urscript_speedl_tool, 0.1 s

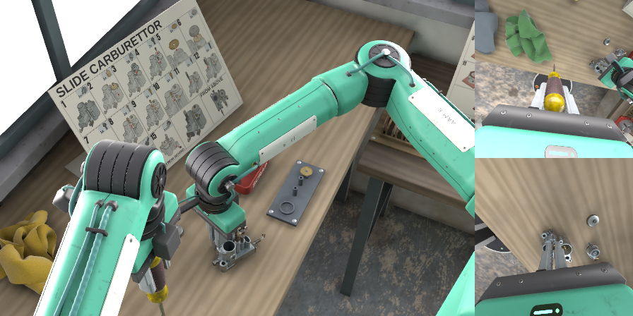R -46 970 629, 0 100 1, -70 -1 72, 6. L -119 720 409, 5 100 -2, 41 0 91, 31. Base. Camera 1053, -1 76 65, 100 1 0

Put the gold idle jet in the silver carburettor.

speedl(in_tool([-0.006, 0.007, 0.019, 0.01, -0.02, 0.09]), a=5) # right
rq_move(254) # right
speedl(in_tool([0.000, 0.000, 0.000, 0.00, 0.00, 0.00]), a=5) # left
rq_move(255) # left
set_base([0.000, 0.000, 0.00])
